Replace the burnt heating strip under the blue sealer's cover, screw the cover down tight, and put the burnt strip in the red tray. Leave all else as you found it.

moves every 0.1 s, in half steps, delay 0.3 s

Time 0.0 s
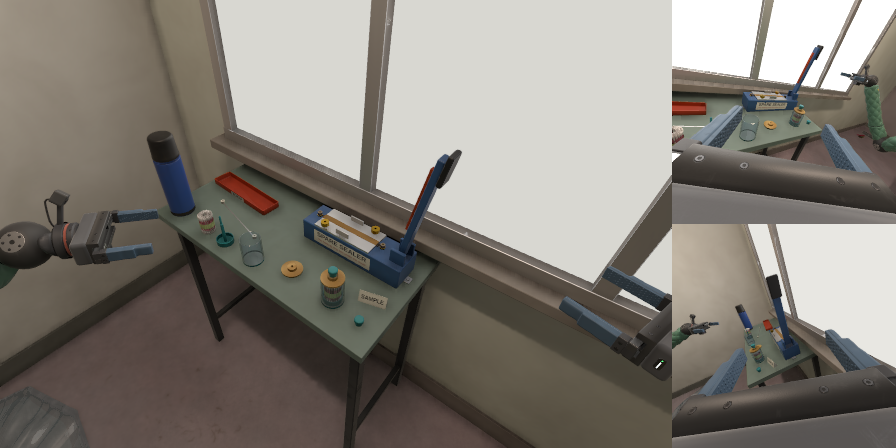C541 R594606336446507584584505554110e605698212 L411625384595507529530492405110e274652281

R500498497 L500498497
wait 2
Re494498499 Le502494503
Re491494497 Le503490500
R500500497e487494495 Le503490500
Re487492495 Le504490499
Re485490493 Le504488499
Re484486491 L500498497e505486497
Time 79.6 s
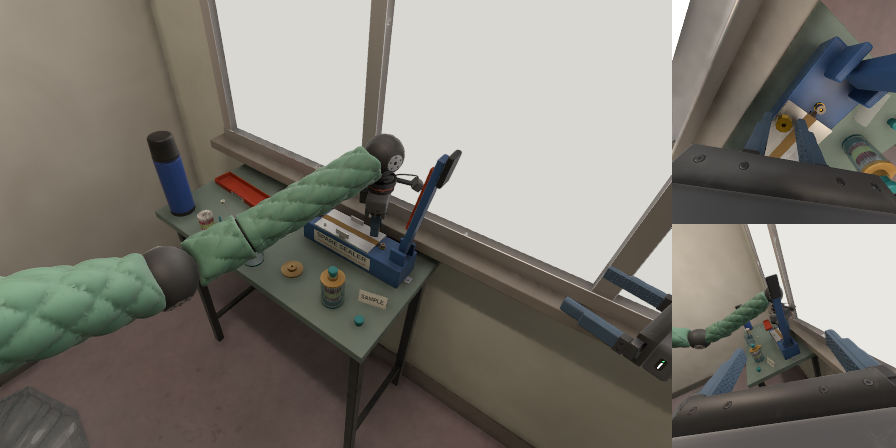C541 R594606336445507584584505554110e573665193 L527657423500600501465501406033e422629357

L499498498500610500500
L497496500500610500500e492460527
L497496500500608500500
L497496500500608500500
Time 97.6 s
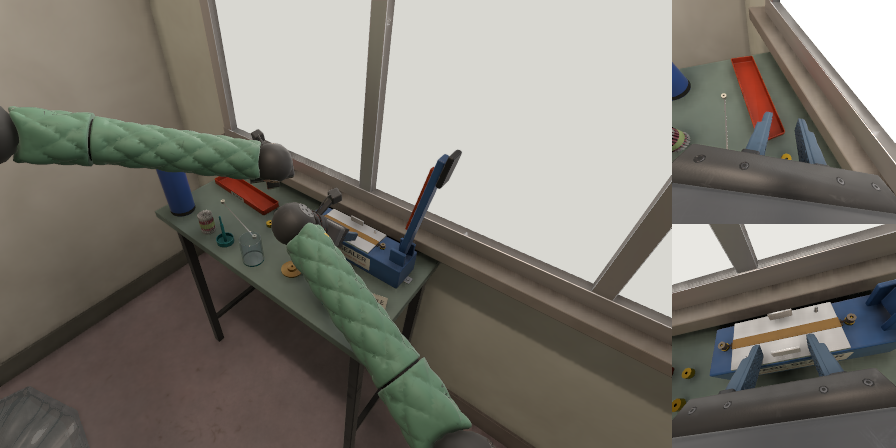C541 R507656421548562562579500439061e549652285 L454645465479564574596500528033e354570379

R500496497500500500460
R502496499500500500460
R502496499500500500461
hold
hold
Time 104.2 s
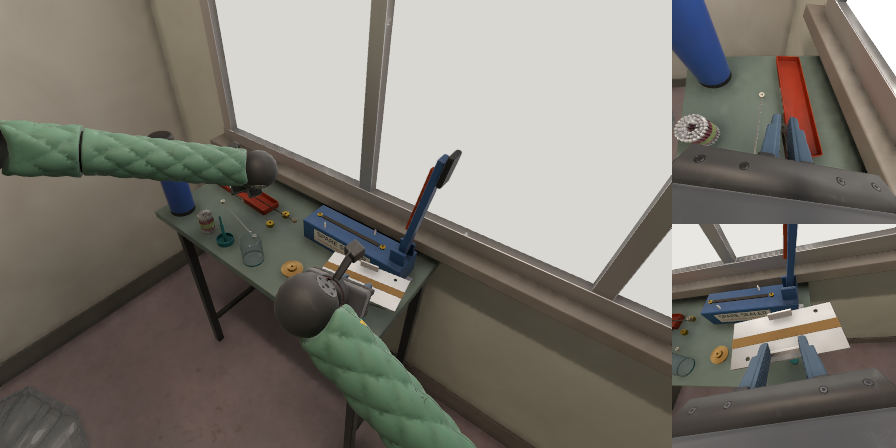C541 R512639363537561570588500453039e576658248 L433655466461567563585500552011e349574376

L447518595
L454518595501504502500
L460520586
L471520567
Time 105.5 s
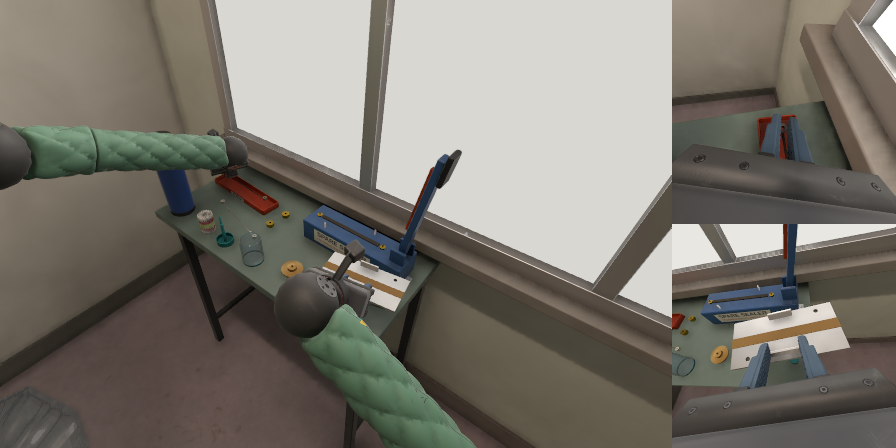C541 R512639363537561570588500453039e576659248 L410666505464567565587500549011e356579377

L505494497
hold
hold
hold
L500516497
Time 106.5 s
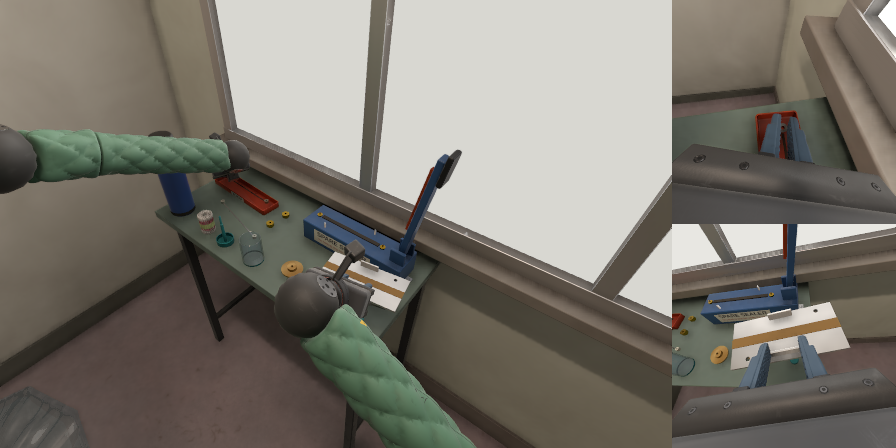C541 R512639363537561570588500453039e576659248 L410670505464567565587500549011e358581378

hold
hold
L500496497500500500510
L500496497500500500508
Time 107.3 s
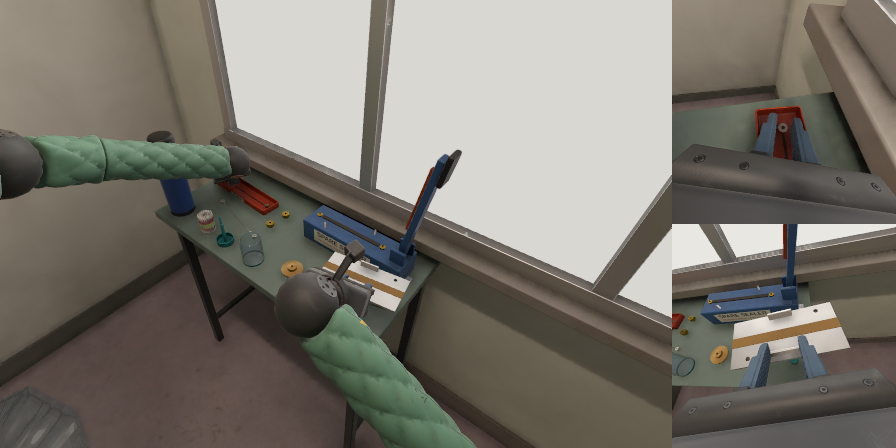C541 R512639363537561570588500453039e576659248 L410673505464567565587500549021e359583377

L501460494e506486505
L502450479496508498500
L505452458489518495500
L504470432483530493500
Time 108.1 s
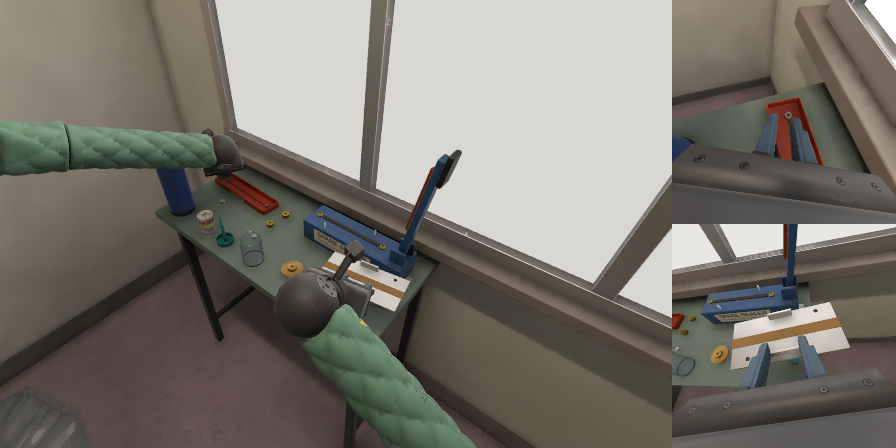C541 R512639363537561570588500453039e576659248 L411663494477574563594500534019e345575374

L505518455487518499500
L504512478493510500500
hold
L499496496500500500500
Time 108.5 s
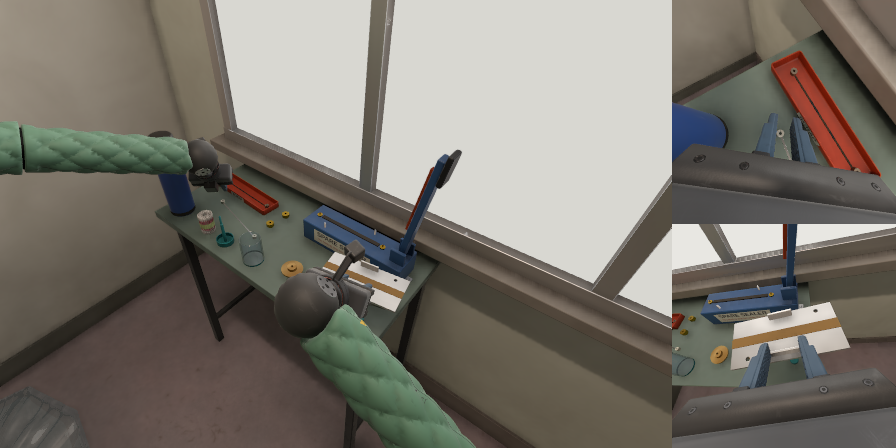C541 R512639363537561570588500453039e576659248 L413666478495583556600500509019e330571368

hold
hold
hold
L504516499500500500506
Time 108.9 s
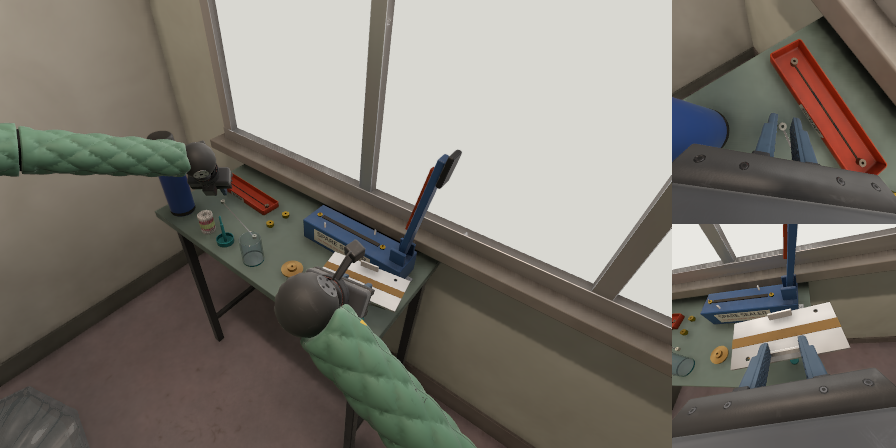C541 R512639363537561570588500453039e576659248 L413668476497584554600500506019e328571367

L504534499
L503532498
L502518499
hold
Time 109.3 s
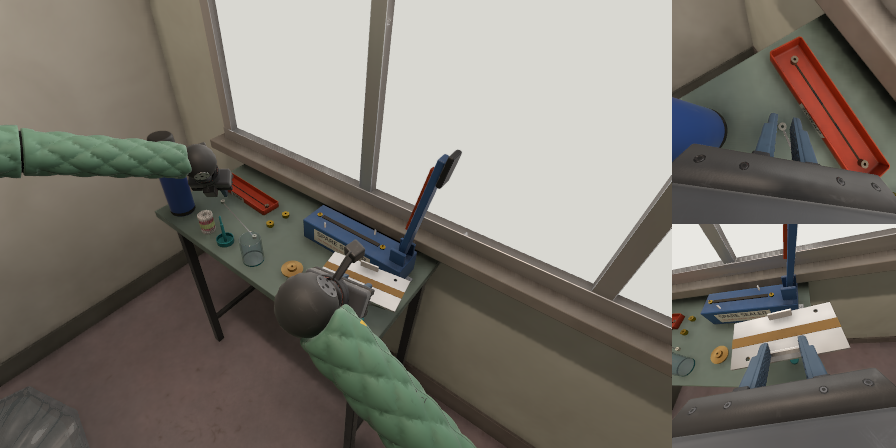C541 R512639363537561570588500453039e576659248 L413670476497584554600500507025e329572367

L502498496
hold
hold
L500498497500500500475
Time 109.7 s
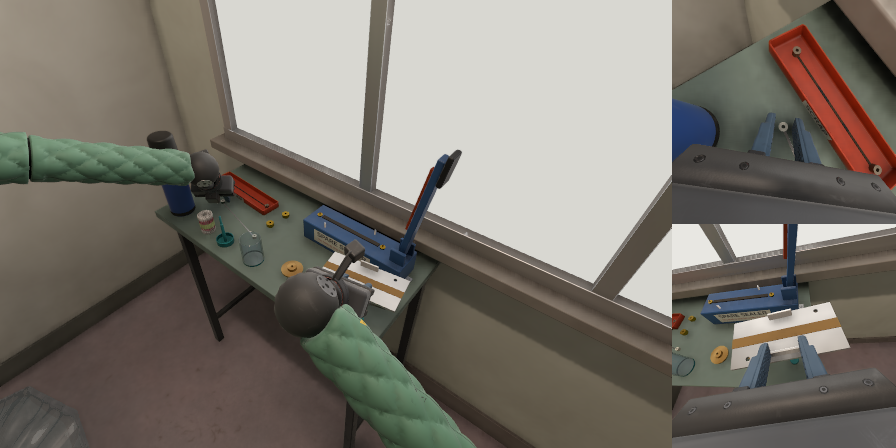C541 R512639363537561570588500453039e576659248 L413674476497584554600500507025e331575368

hold
hold
hold
hold
hold
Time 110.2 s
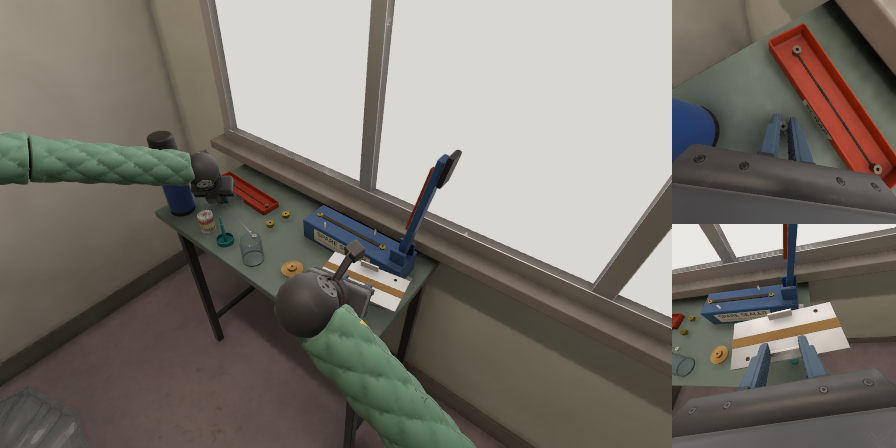C541 R512639363537561570588500453039e576659248 L413675476497584554600500507011e331575368

L500480497
L502462499
L505438497
L513422494
L535412483500496500500e511470512
L561416472500494500500e525476519
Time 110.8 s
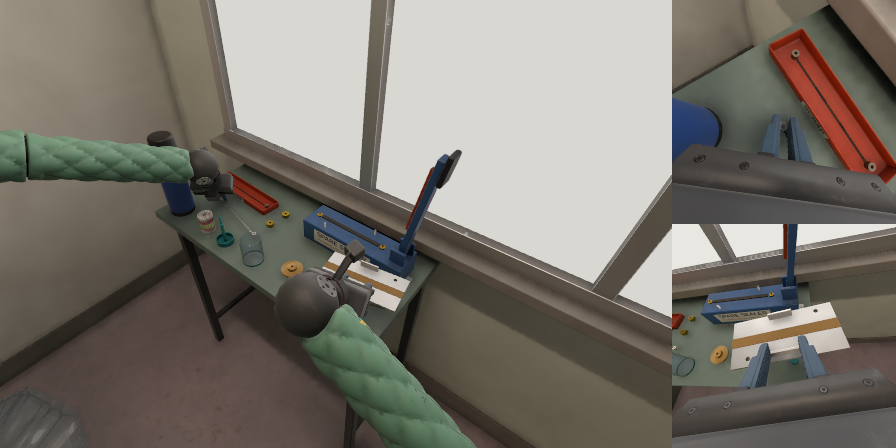C541 R512639363537561570588500453039e576659248 L413672476497584554600500507011e330573367

L584434463500492500500e543486526
L594456459500492500500
L600472455500492500500
L600482455500490500500
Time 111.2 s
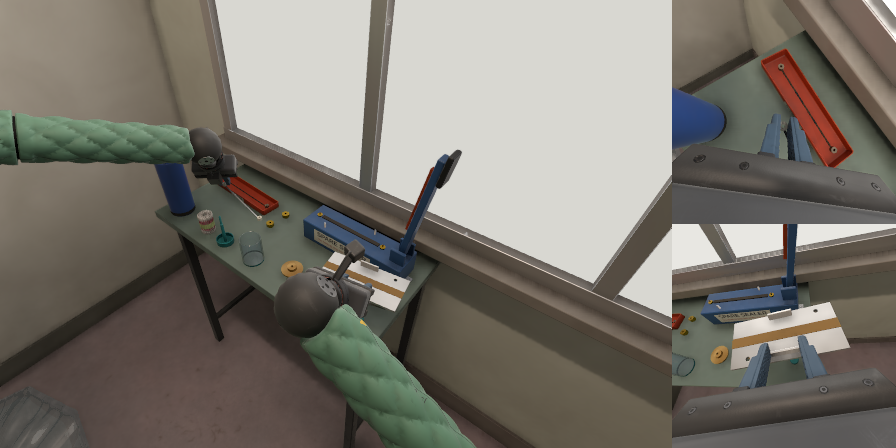C541 R512639363537561570588500453039e576658248 L421654473496584554600499509011e329567368

L602488454500490500500
L604492454500492500500e587512534
L604496454500492500500e591512532
L604496454500492500500e590516528
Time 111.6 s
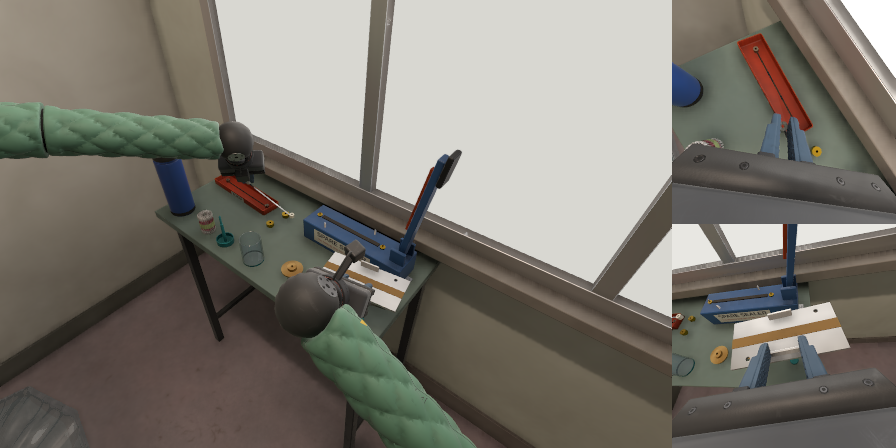C541 R512639363537561570588500453039e576659248 L441648464492584554599499516011e340567374

L605500451500492500500e599522526
L600502455500492500500e598522522
L600508455500492500500e600524518
L594512459500492500500
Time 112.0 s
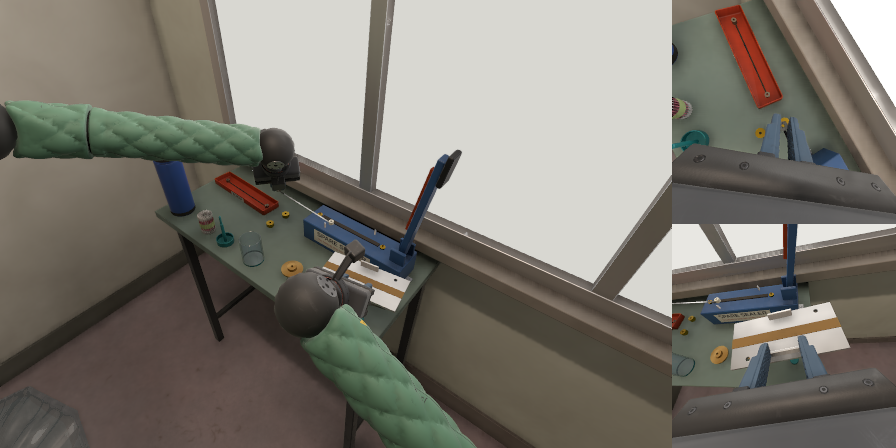C541 R512639363537561570588500453039e576659248 L464648455489584553598499522011e357569380

L564520470500494500500
L540522480
L516514491
hold
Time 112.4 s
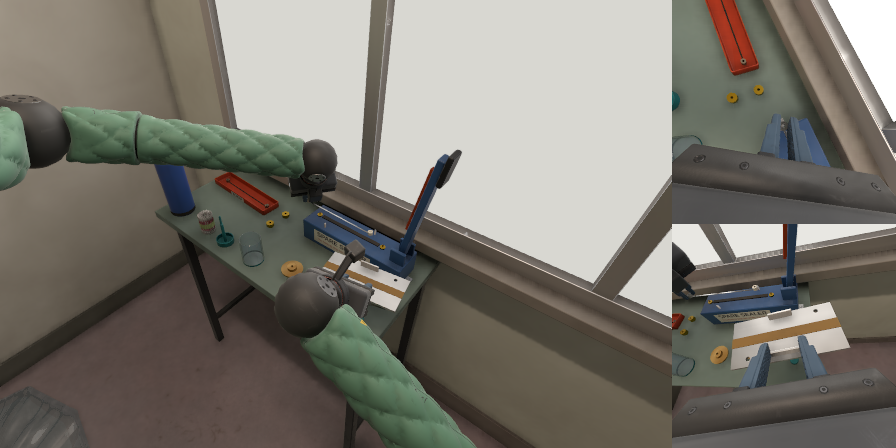C541 R512639363537561570588500453039e575658248 L485650446485584552596500528011e375572384

hold
hold
hold
L500504497500498500500
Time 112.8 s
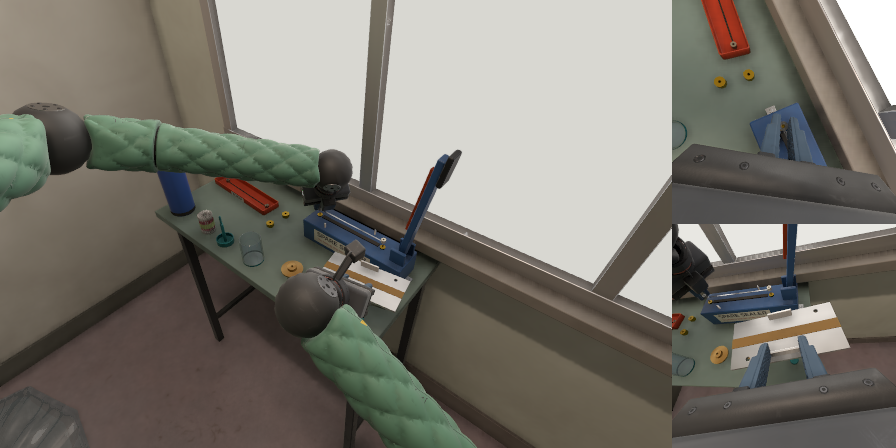C541 R512639363537561570588500453039e575658248 L490654443485584552596500529011e380575384

L499510498
L499510498
L499510498
L500510497
L500510497
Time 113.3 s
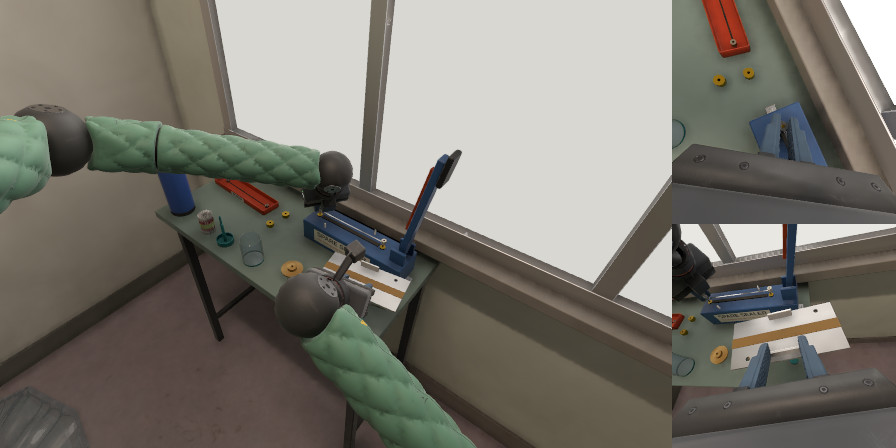C541 R512639363537561570588500453039e575659248 L490655443484584552595500530011e381576384

hold
L499500498
hold
hold
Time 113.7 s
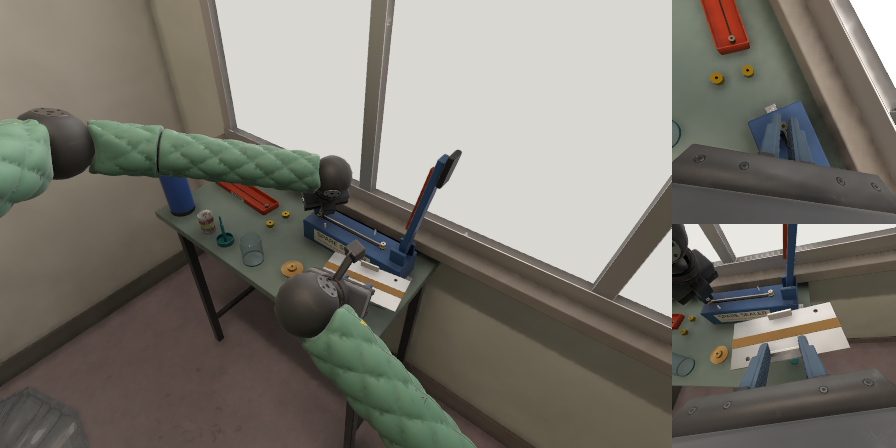C541 R512639363537561570588500453039e575658248 L490658443484584552595500530011e381577383

hold
L499498498500500500514
hold
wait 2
L500486497
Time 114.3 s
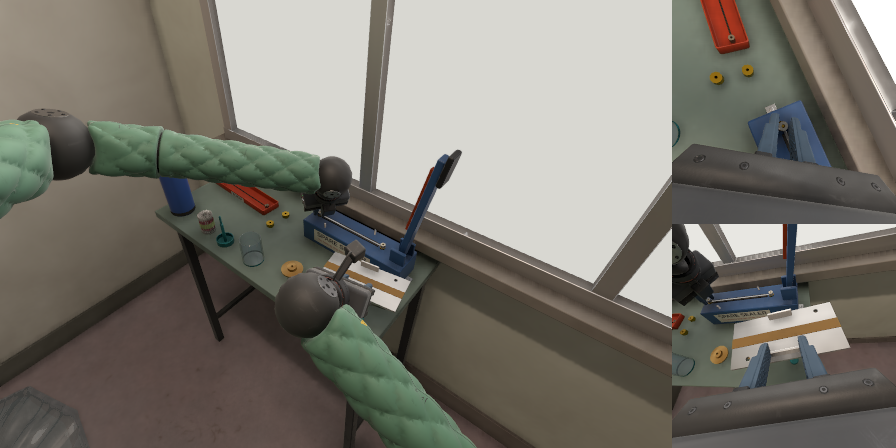C541 R512639363537561570588500453039e575658248 L490658443484584552595500530024e381577383

L500470497
L494456502501490494500
L485450506500472483500
L475456513498450470500e479508495
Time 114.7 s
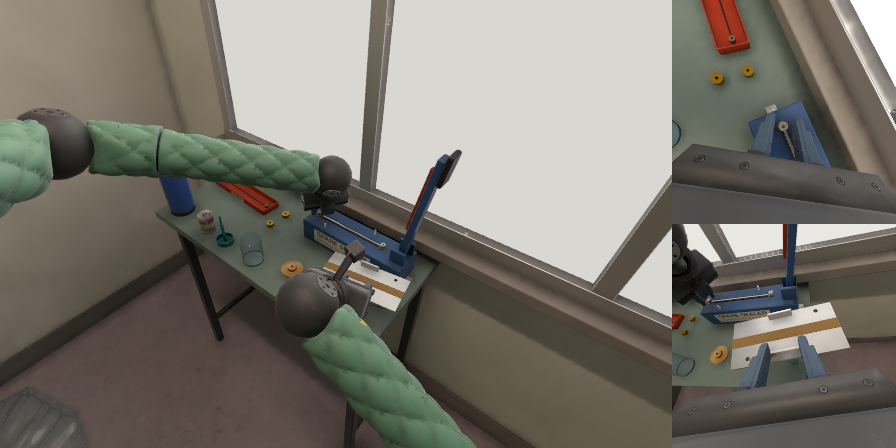C541 R512639363537561570588500453039e575659248 L490657443484584552595500530025e381577383

L463470521496428456500e474524491
L458484524496414452500e474538487
L458494524496410452500e478542486
R495496511 L455496526495406455500
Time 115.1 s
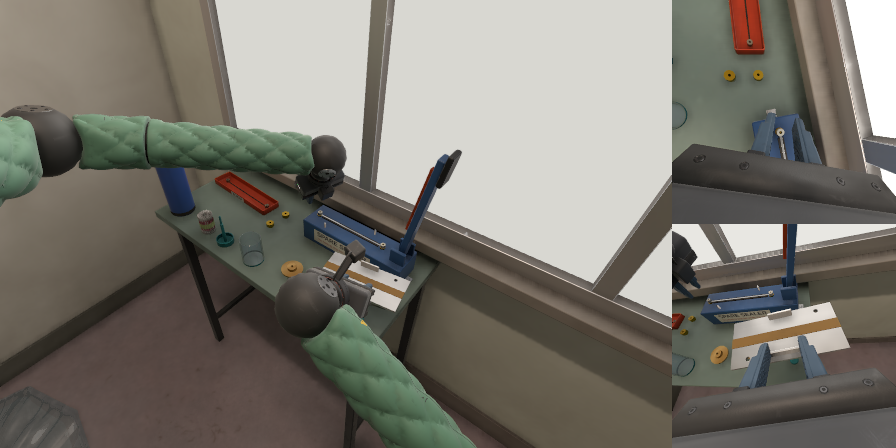C541 R512639363537561570588500453039e575658248 L486648446485587547582485555025e377576383

R483498531500502500500 L457498525493406459500
R471500559500506500500 L458506524492406464500
R460502586500508500500 L458514524492402467500
R460502603501510502500 L463524521491402470500e505540487
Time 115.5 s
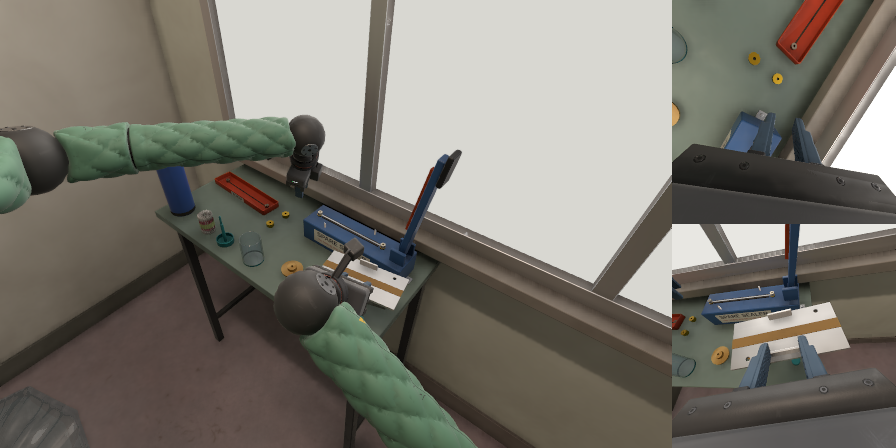C541 R511639365537561569588500453039e575659249 L477647452489593534521469592025e369583380

R468502612503510500500 L467532516491400472500e511540488
R482504615502510499500 L475538510490398475500e520546486
R498506613500510500500 L483544504488400479500e527548486
R513510613501508502500 L491548501486400483500e535546488
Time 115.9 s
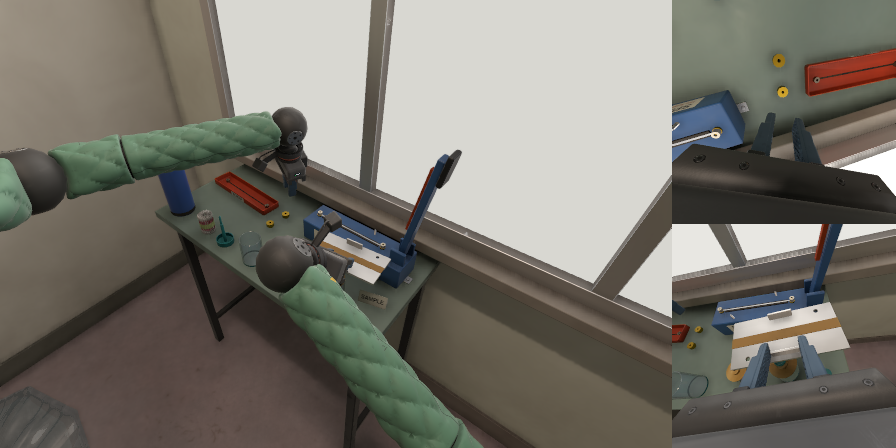C541 R503640385542562566585500447039e563658265 L468651457493598521447479582025e366592377

R522518609503508500500 L496550498485402486500
R524526591503508500500 L499544496488414489500
R517532556 L499532496491436494500
R511526526 L501516494494460499500
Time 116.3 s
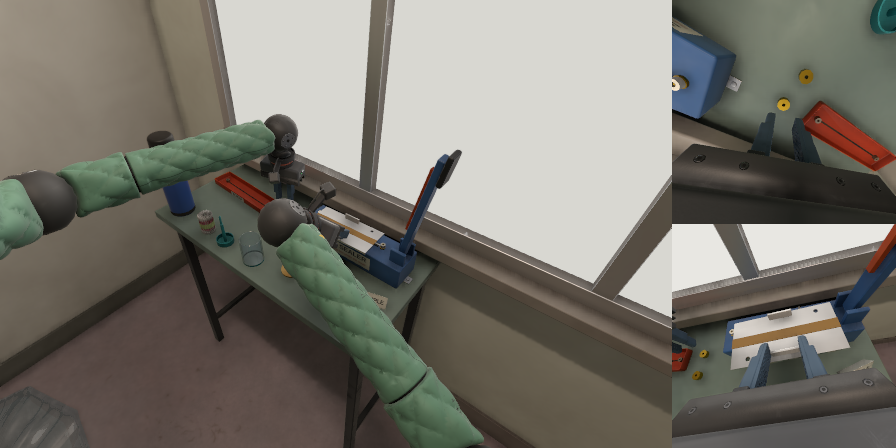C541 R503643410546562563581500441039e553653281 L465662459498600507403496524025e368601373

R507512507500500500500
L500494497500496500500
R500496497
hold
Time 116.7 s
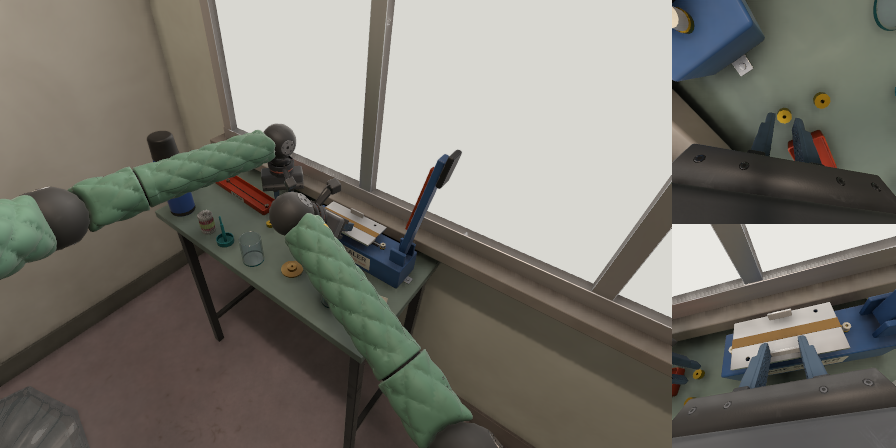C541 R506650421548562562579500439039e550650287 L464669458500600500402500483025e372608371

R500498497
R500502497
R500506497
R500508497
R503510498
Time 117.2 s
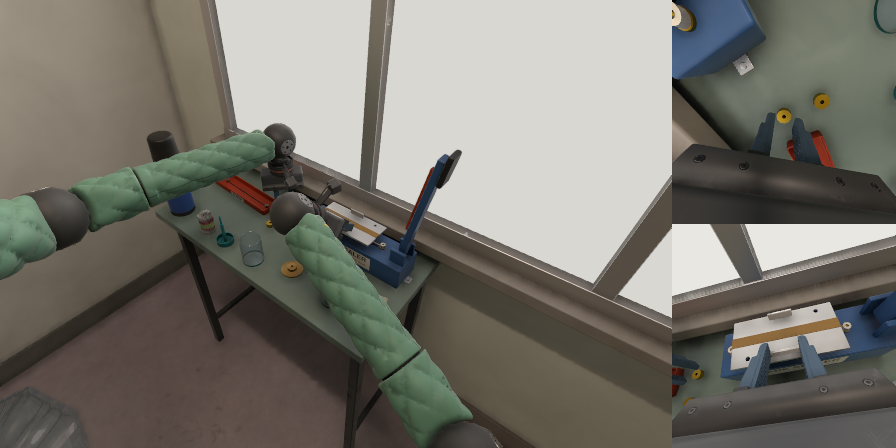C541 R506650421548562562579500439039e550650287 L464669458500600500402500482025e372608371

R503514498
R500514497
R499512498
R500506497
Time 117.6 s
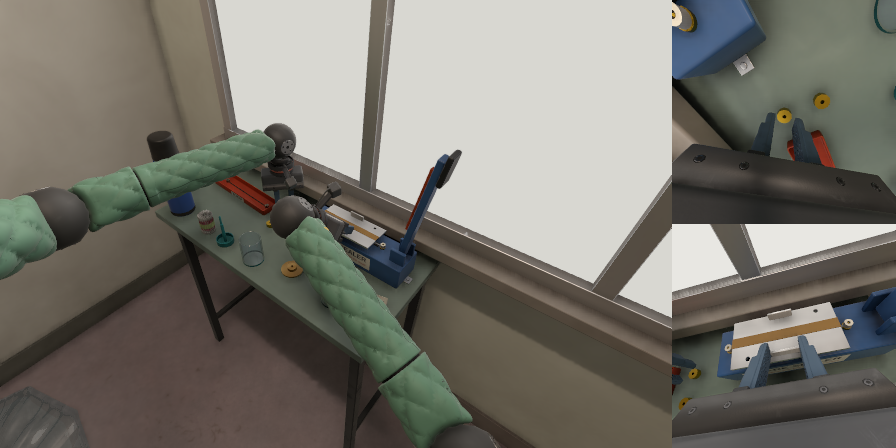C541 R507652421548562562579500439039e549651287 L464669458500600500402500482025e372608371

hold
hold
hold
hold
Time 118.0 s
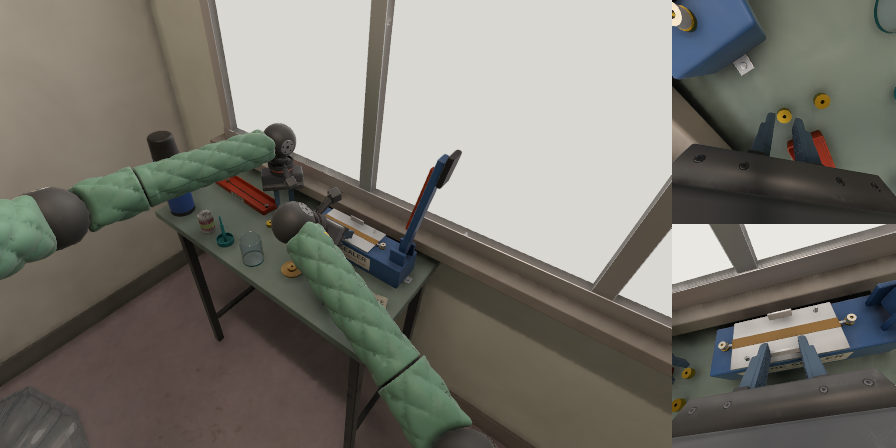C541 R507656421548562562579500438039e549652286 L464669458500600500402500482025e372608371

hold
hold
hold
R503496498500500500523 L500496497500500500508
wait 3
R500486497e489500505
R500468497
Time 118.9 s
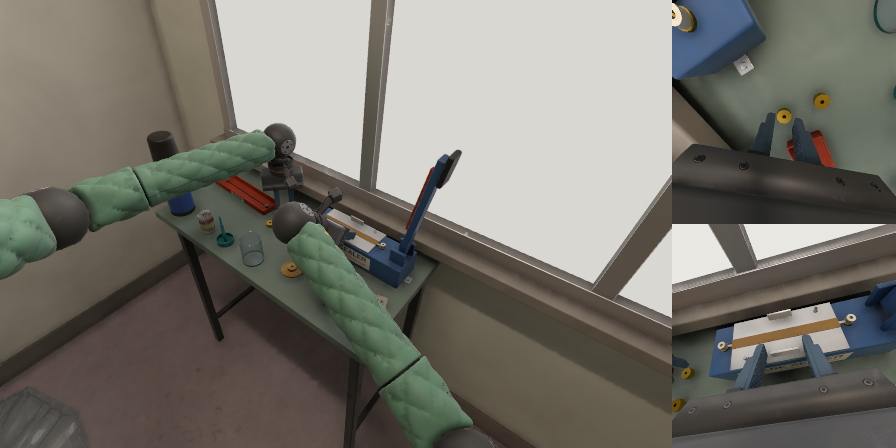C541 R507656421548562562579500439050e550652286 L464669458500600499402500482025e372608371

R500452483
R501442456502496499500
R505446426502492499500
R508456399500490500500
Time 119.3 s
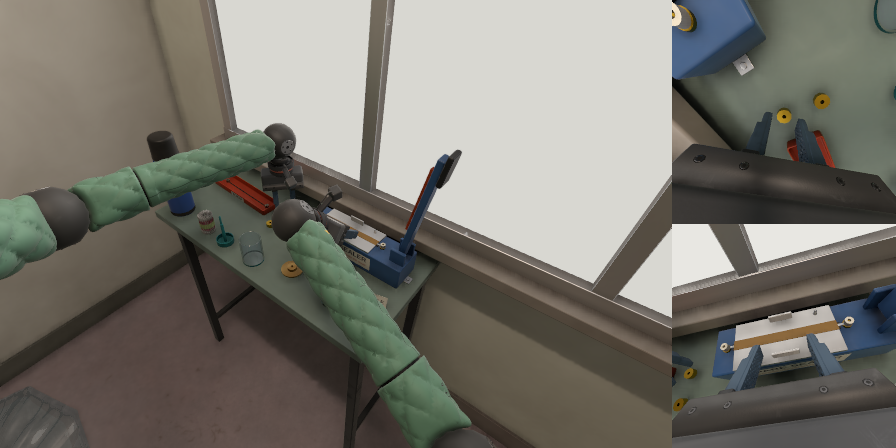C541 R507653421548562562579500439062e549652286 L464669458500600499402500482033e372608371

R508466382500490500500
R506474376500490500500e545522428
R506480379500490500500e542522424 L500508500
R506482379500488500500e545516425 L500526500
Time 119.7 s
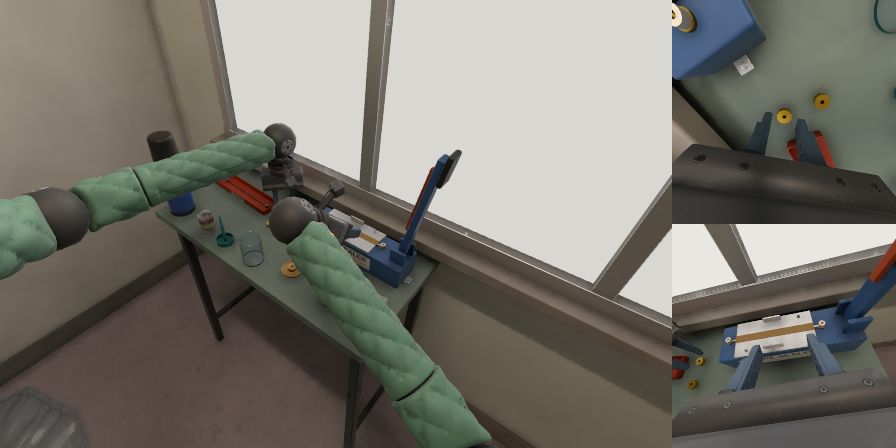C541 R507642407545562565582500443062e557653279 L464669458500600499402500482033e372608371

R506486393498490501500e542510434 L500534497
R504490419498492501500e530506452 L502524496
R502492447e518504470 L500514497
R503496476
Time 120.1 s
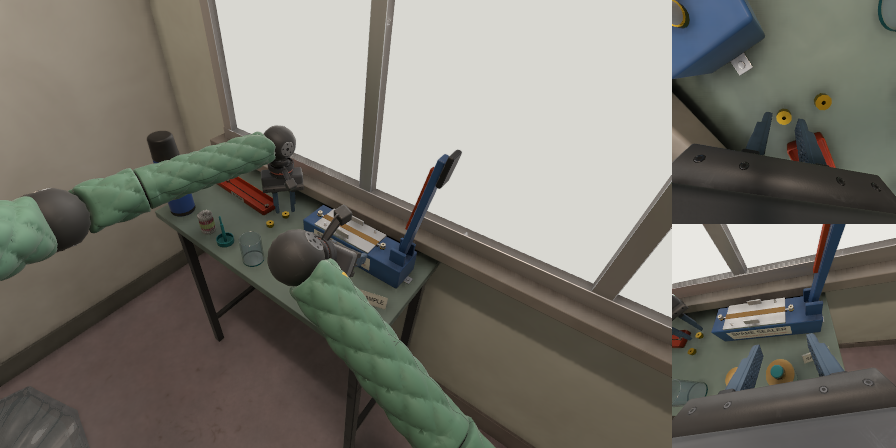C541 R508637381539561569587500450062e567657262 L464671458500600499402500482033e373609370

hold
hold
hold
L502496499500502500467
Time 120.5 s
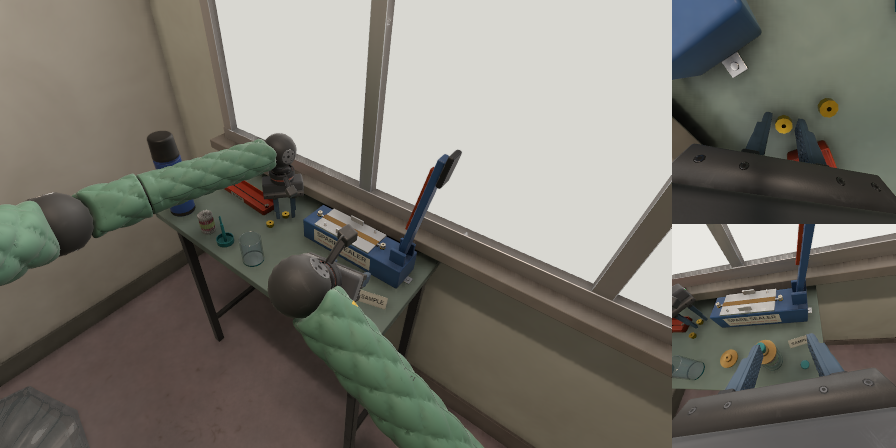C541 R509636369537562570588500453062e572658255 L464675458500600499402500482033e374610370

hold
hold
hold
hold
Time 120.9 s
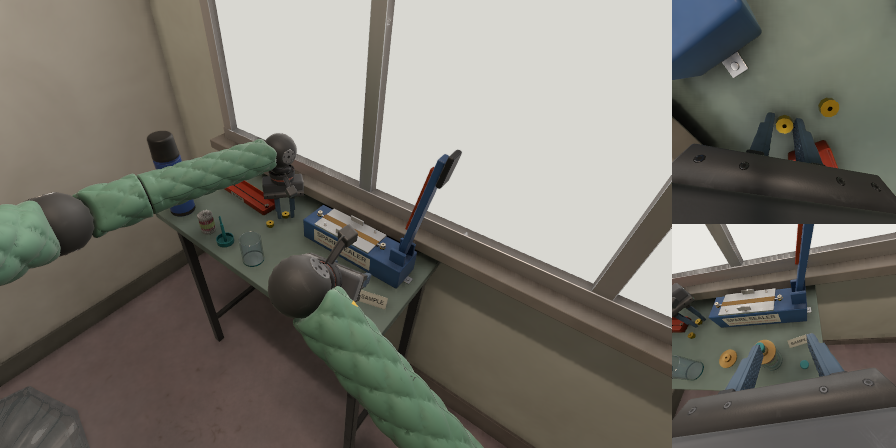C541 R509636369537562569588500453062e572658255 L464676458500600499401500483022e374610370

hold
L500480497
L502462496502494499500
L505434494500466500500
L510414486500434500500
L527406472500416500500
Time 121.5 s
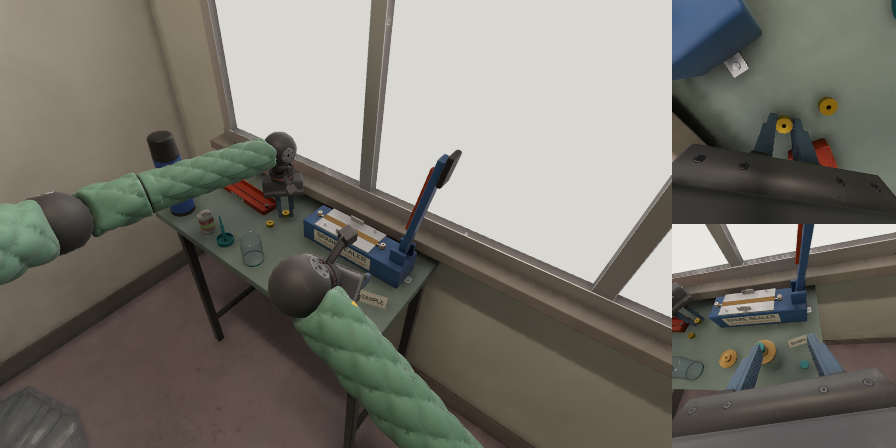C541 R509636369537562569588500453062e572658255 L464673458500600500402500482021e374610370

L544414455498408501500
L563436439498406501500
L575456429501406502500
L580476422501404502500
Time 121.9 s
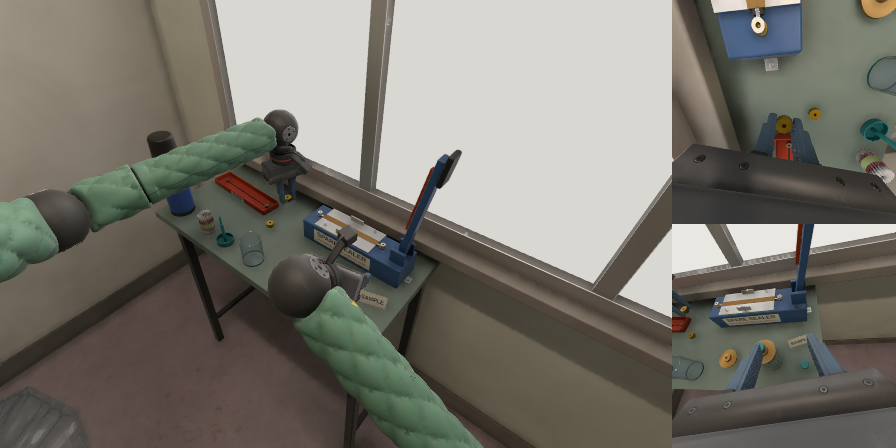C541 R509636369537562569588500453062e572658255 L467658455501600500417501444021e373609370

L584490417500402500500
L572510428500410500500
L556528444500422500500e558548472
L533532467500446500500e538532478
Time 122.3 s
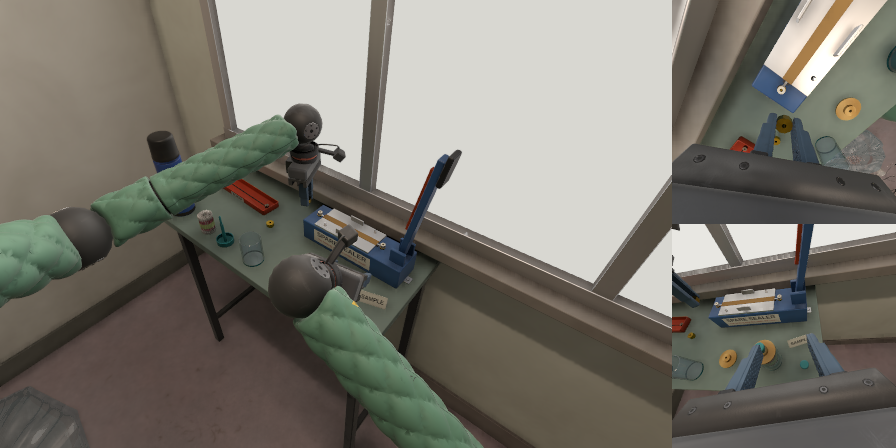C541 R509636369537562569588500453062e572658255 L484648439500600500482500402021e382616367

L514522485e522516490
L502510496e510504498
L497500500500500500500
hold
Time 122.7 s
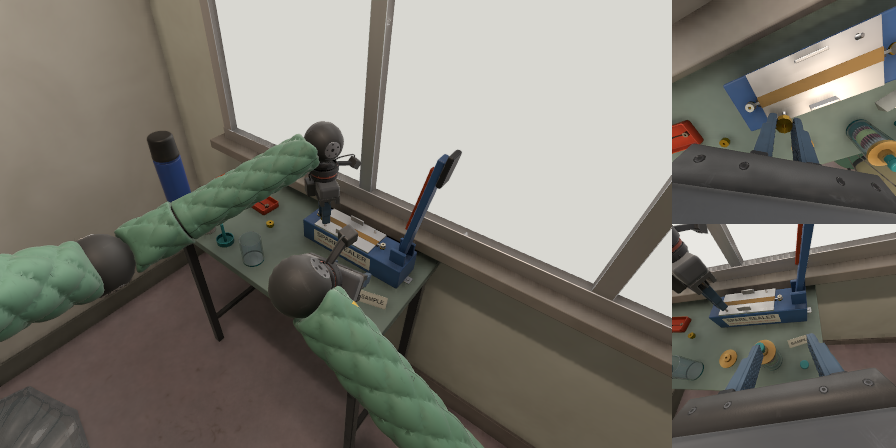C541 R509636369537562569588500453062e572658255 L494654429500600500530500405021e391627361

hold
hold
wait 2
L499498498
hold
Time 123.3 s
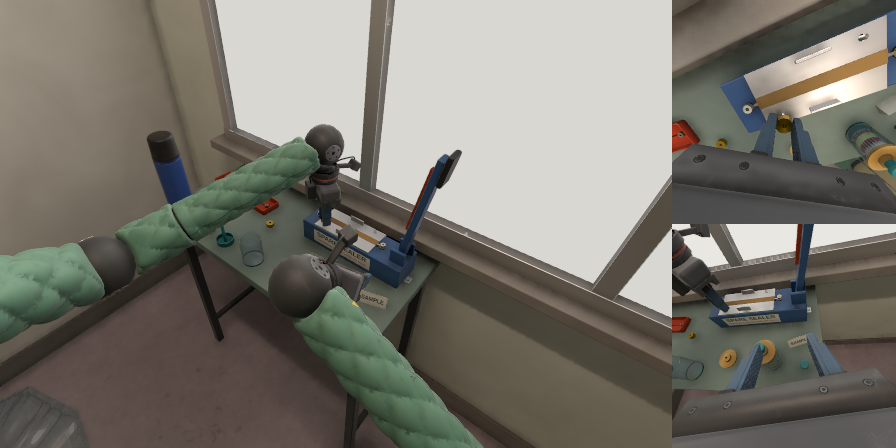C541 R509636369537562569588500453062e572658255 L494655429500600500531500405021e392628361

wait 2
L500500500
L500504500
L500508497
L500508497
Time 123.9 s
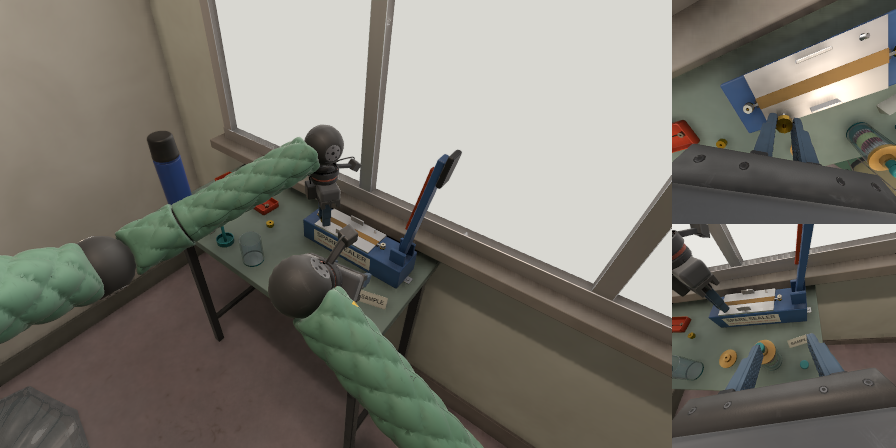C541 R509636369537562569588500453062e572658255 L494655429500600500531500405021e392628361

L500506497
hold
hold
L499498498500528500500
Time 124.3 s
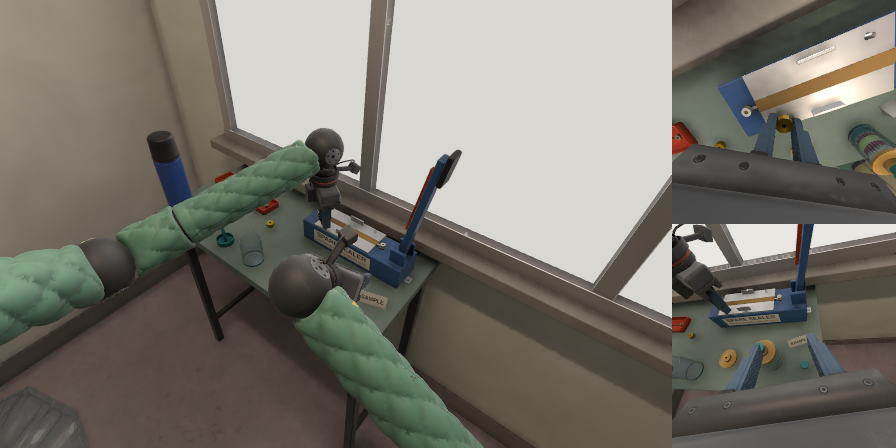C541 R509636369537562569588500453062e572658255 L494657429500600500531500405021e392628360

L499498498500560500500
L499498498500586500500e487466524
L499498498500604500500
L499498498500612500500
L499498498500614500500e489458527
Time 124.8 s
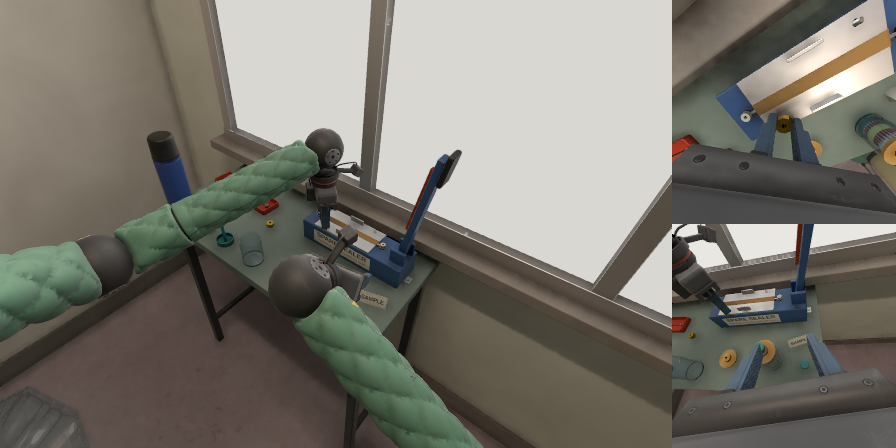C541 R509636369537562569588500453062e572658255 L494657429500600500510500400021e390627361

L499498498500614500500
L499498498500614500500
L500498500501612502500e498462521
L500498500501612502500
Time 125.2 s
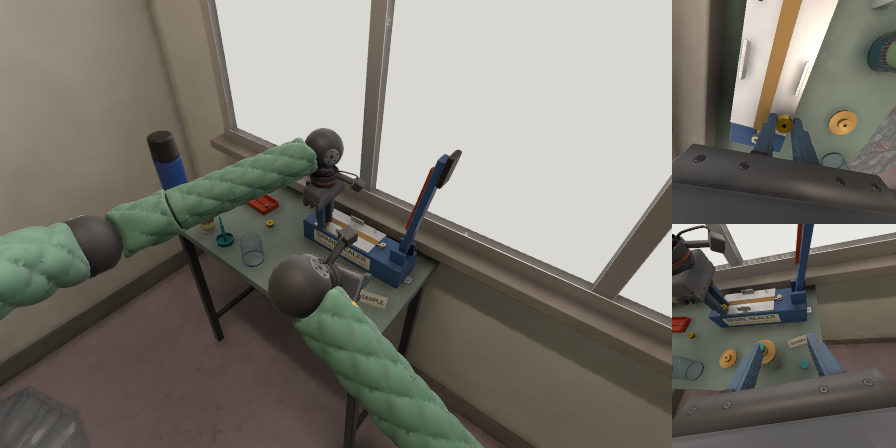C541 R509636369537562569588500453062e572658255 L494657430501600500436500423021e386618367

L500498500500612500500
L500498500500614500500
L499498498502612499500e500466517
L499498498502612499500
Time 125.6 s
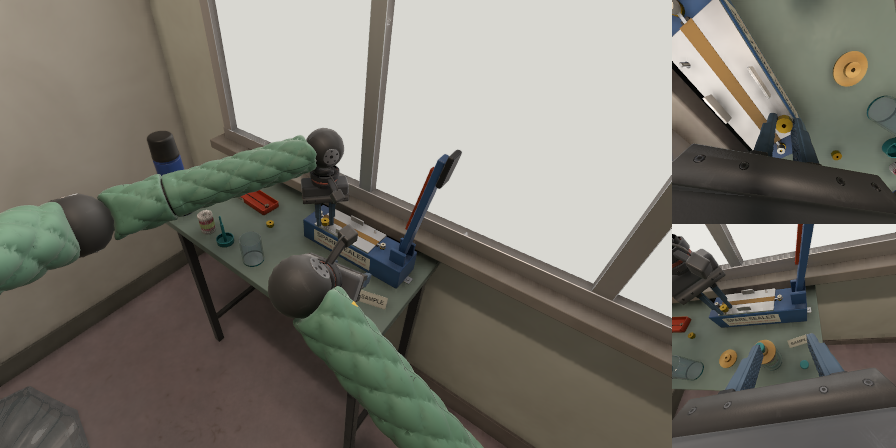C541 R509636369537562569588500453062e572658255 L494658430500600500400500496021e383610371

L499498498500612500500
L500498500500610500500
L502498499500610500500e506472513
L499498498500612500500
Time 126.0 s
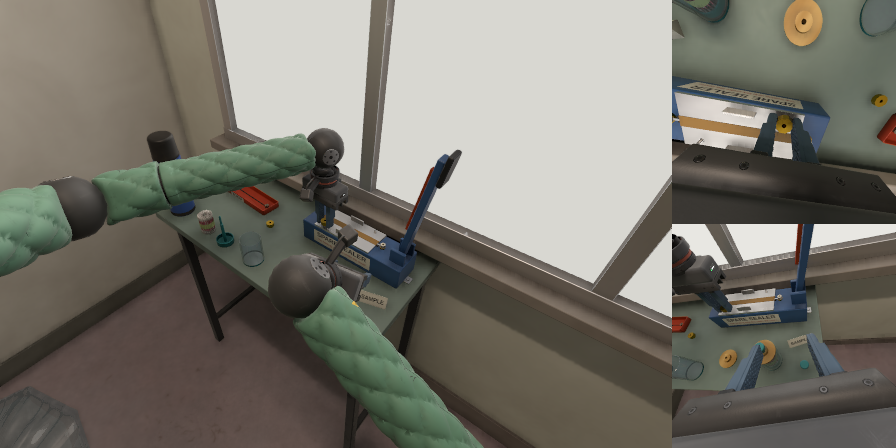C541 R509636369537562569588500453062e572658255 L494658430500600500431500572021e381603374

L499498498502612499500
L499498498502614499500
L499498498501612502500e510476510
L499498498501610502500
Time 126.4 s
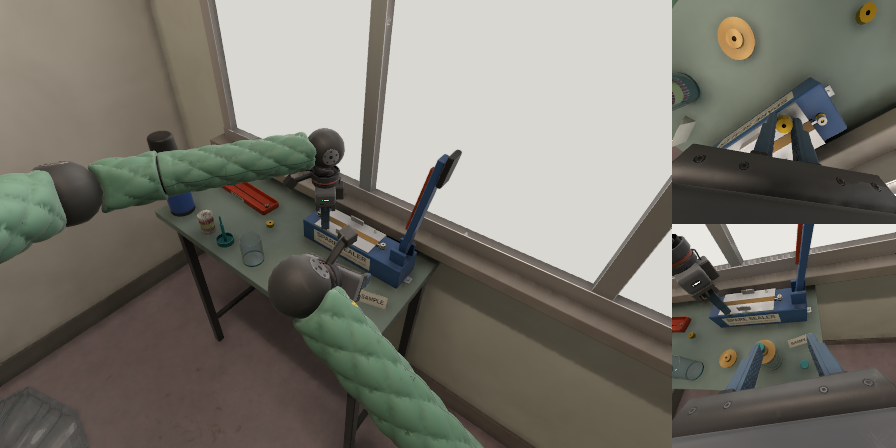C541 R509636369537562569588500453062e572658255 L494658429500600500506500600021e380597377

L499498498500610500500
L499498498500610500500
L499498498502610499500e511480509
L499498498502614499500
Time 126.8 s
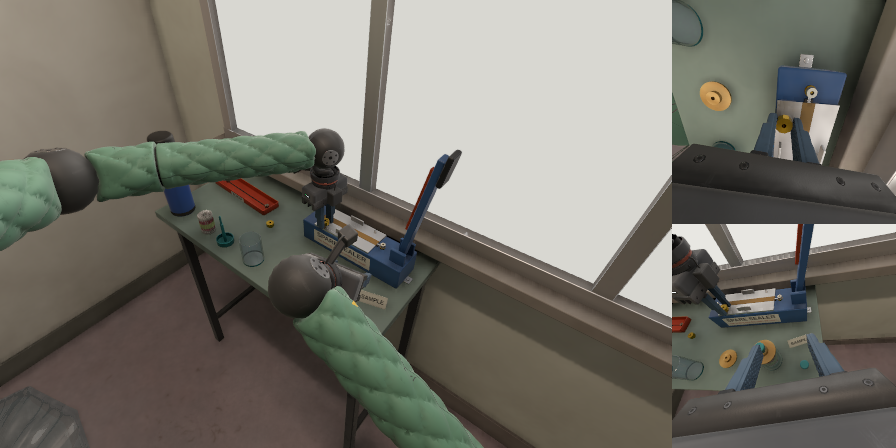C541 R509636369537562569588500453062e572658255 L494658429500600500579500562021e379592379

L499498498502610499500
L499498498500612500500
L499498498500610500500e512484506
L499498498502604499500
